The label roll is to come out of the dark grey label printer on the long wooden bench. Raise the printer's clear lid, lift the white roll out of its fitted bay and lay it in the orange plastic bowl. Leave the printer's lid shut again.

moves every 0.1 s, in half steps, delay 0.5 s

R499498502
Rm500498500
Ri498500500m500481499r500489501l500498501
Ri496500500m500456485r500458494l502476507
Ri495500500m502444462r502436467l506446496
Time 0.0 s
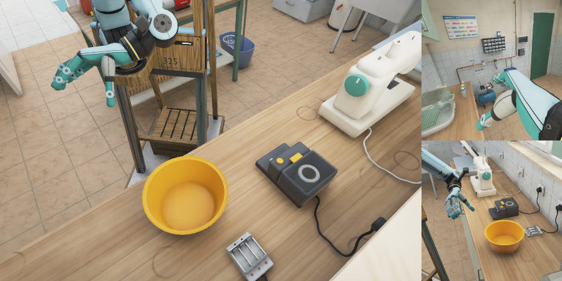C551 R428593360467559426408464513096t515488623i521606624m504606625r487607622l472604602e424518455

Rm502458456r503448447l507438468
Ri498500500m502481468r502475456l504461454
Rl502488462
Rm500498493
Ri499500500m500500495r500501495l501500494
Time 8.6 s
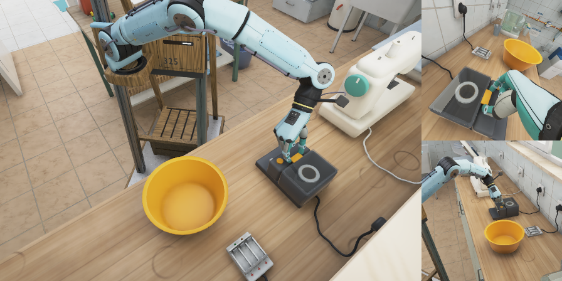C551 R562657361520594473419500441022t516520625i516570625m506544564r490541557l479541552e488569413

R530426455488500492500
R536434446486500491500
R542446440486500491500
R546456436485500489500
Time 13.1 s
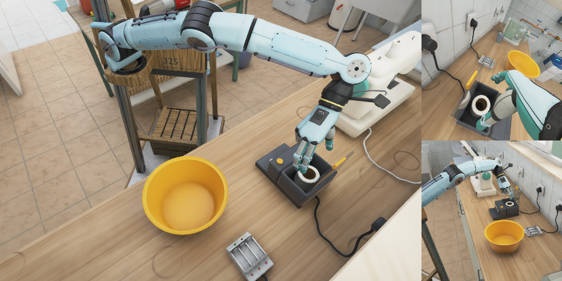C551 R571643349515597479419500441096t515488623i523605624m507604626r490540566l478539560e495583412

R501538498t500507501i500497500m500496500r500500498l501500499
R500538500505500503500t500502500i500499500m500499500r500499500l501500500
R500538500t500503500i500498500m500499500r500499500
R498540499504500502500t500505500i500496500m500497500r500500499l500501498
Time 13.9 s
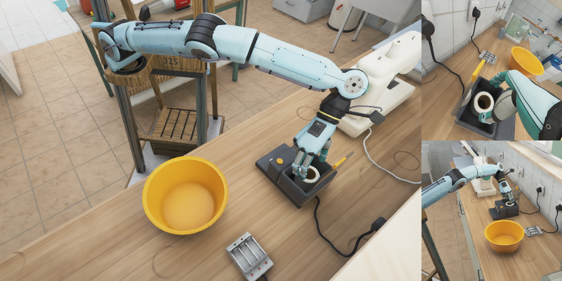C551 R571654348512598484419500441075t515502625i523592625m506592625r490540566l479539559e498591411

R497526501i500497500m500499500
Rt500504500i500494500m500496500
R497504501t500507499i500491500m500493500
R497500501500500500500t500510499m500495500
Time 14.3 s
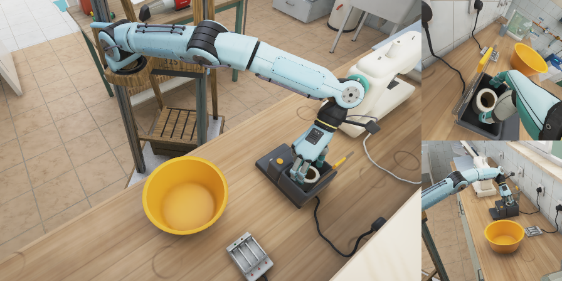C551 R571660348511598484419500441073t515502625i523590625m506590625r490540566l479540559e498594410

Rt500510500i500495500m500495500
Rt500502500i500499500m500499500
Rt500505500i500497500m500497500r500500498l500500499
Rt500506500i500496500r500500497l500500497
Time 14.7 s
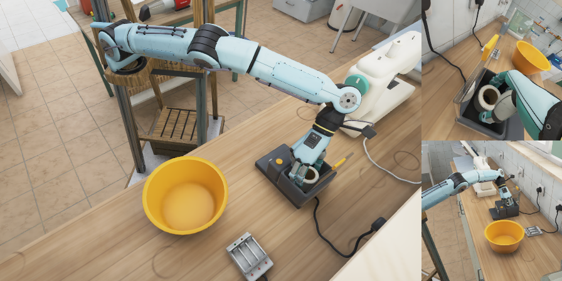C551 R571664348511598484419500442067t515505625i523586625m507586625r490540566l479540559e499596410

Rt501507500m500496500
Rt501507500i500496500r500500497
Rr500500497l501501498
hold
Rr500500497l501501498
hold
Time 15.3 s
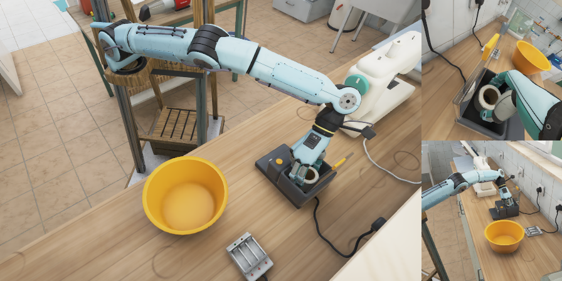C551 R571664348511598484419500441059t515509624i524582625m507583625r490540564l478540557e499597409

Rr500501498l500500498
R499496502
R499486502
R499468502e500484509
R497440501
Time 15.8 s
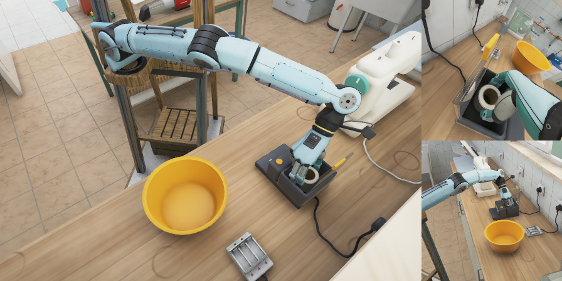C551 R571664348511598484419500441059t515509624i524582625m507582625r490540560l479541554e499597409

R495414502
R480390500
R462380495500502500500
R426394489496506498500
R394422485495510497500
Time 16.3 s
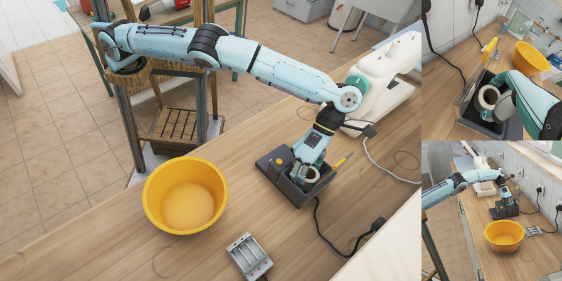C551 R571661348511598484419500441059t515509624i524582625m507582626r490541559l479541553e499595410

R366452479493514497500e392368475
R355476480493514497500
R348488479493514497500
R347494478495514497500
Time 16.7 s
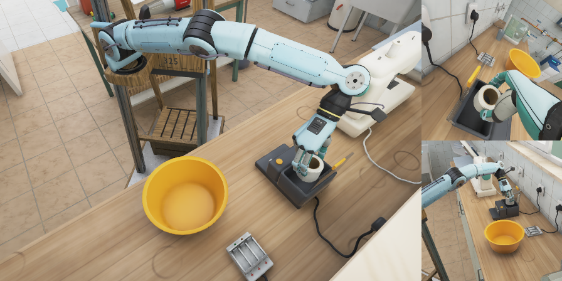C551 R566644347511598484418500442059t515509624i524582625m507582626r490541559l479541553e494583410

R345496477495516496500
R347496478495516497500
R347498478495514497500
R348498479493514497500
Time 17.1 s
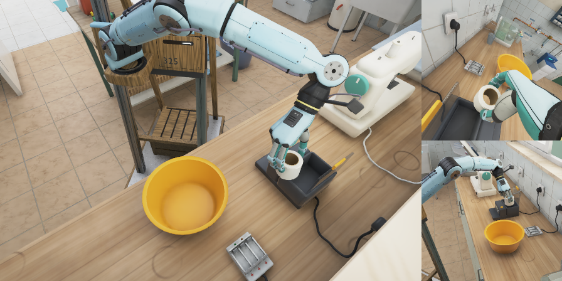C551 R545639343512597479415499448059t515509624i524582625m507582626r490541559l479541553e477563406

R347498476493514497500
R349498477493514497500
R353502479495514497500e428454521
R364506480495512497500e440462520
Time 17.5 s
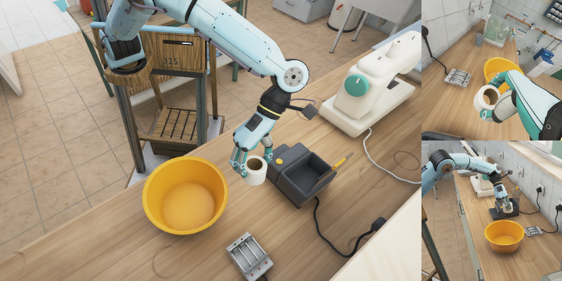C551 R521639339512596475411499455059t515509624i524582625m507582626r490541559l479541553e461551406

R390510485496510498500
R421510489
R453506496
hold
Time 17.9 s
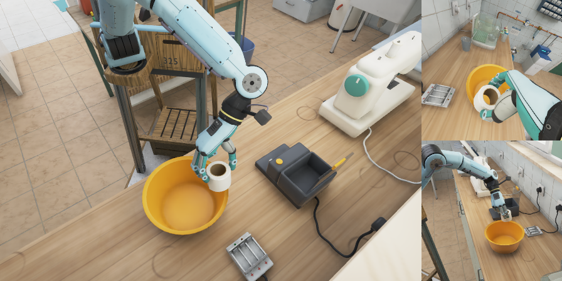C551 R501639335512595470408500461059t515509624i524582625m507582626r490541559l479541553e451544407

hold
hold
hold
hold
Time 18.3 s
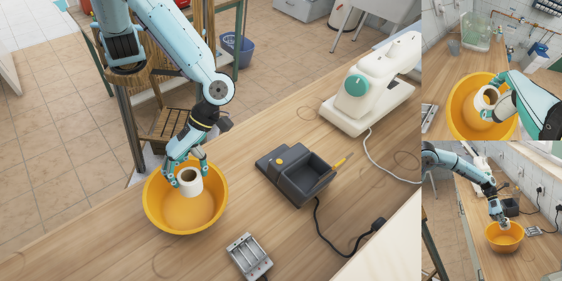C551 R484641333512594468406500465059t515509624i524582625m507582626r490541559l479541553e442539410

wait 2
R501498503
hold
R502498501
R502498501
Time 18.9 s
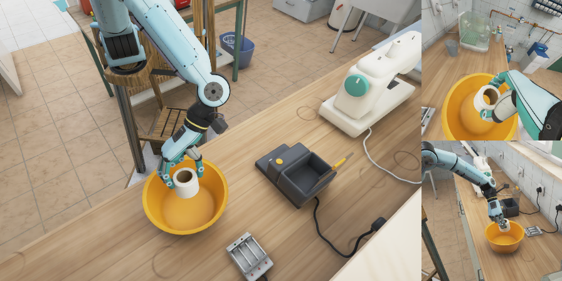C551 R482641333511594468406500466059t515509624i524582625m507582626r490541559l479541553e441538410

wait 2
R499500502
R497518501502500501500
R495542497505500503500
R493580492510500502500
R494606490512500503500
R493614492512500503500
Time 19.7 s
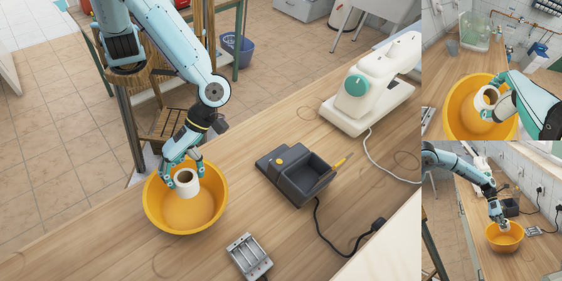C551 R483641332511594468406500466059t515509624i524582625m507582626r490541559l479541553e441539410

R495606496509500504500
R498582499507500503500
R499558502
R501538503
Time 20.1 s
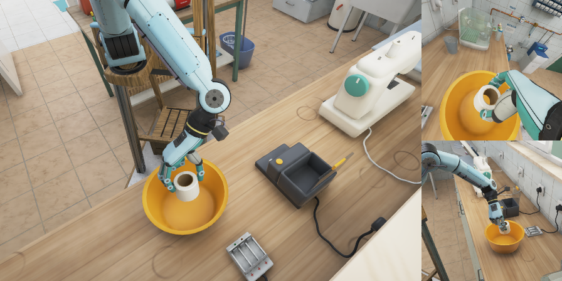C551 R482649332510595471406500466059t515509624i524582625m507582626r490541559l479541553e443544404

R499524502t500506500i499497500m500497499r500501499
Rt500502500i500499500m500499500r500501500
R499504502t500499500i500501500m500501500r500499500
Rr500499500
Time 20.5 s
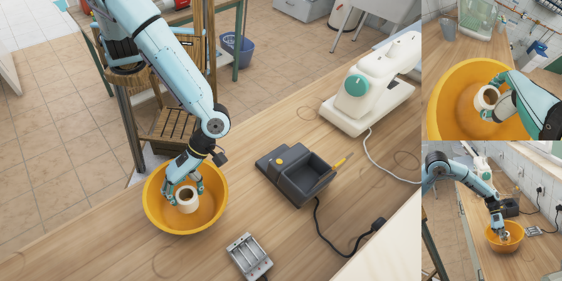C551 R481665331508597476406500466059t515509624i524582625m507582626r490541559l479541553e447552397

Rt500499500i500501500m500501500
Rt500499500i500501500m500501500
Rt500497500i500503500m500503500
Rt500495500i500507500m500507500r500500502l500500502
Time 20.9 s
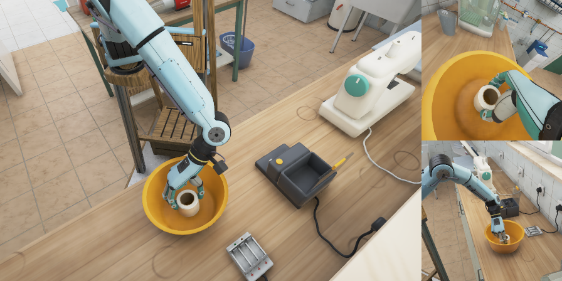C551 R481669331508597477406500466060t515508624i524582625m507582625r490542558l479541553e448554395

Rt500496500i500506500l500498503
Rt500498500r499501504l501498503
Rr499500504l501498503
Rt500501500l500500502
Rr500500502l500500502
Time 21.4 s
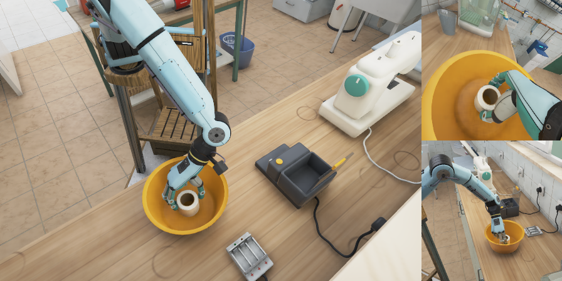C551 R481670331508597477406500466065t515506624i524585625m507585626r490541558l479541553e448554395

Rr500500502
Rl500500502
hold
Rr500499501l500501501
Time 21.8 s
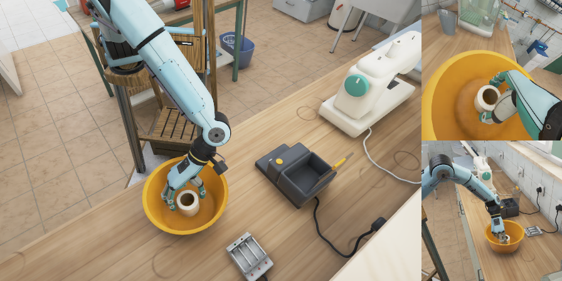C551 R481669331508597477406500466073t515503624i524590625m507590625r490541563l479538557e448554395

R499496502
R499480502
R499456502t500502500i500498500m500498500
R499418502t500504500
R501386503t500507500i500497500m500497499r500501498l501500498
R509362504t500503500m500498500r500500501l501500500
R522356504t500504500i500495500m500495500r500500501
